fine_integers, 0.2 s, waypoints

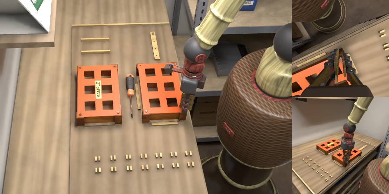R 349 -96 88, -1 -1 -100, 72 69 -1, 8. Base. Camera 978 623 1208, -35 -55 -75, -87 48 5
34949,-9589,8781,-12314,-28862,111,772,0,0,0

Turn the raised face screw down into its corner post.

35229,-9424,8843,-19124,-24851,-34,0,18,-1,0
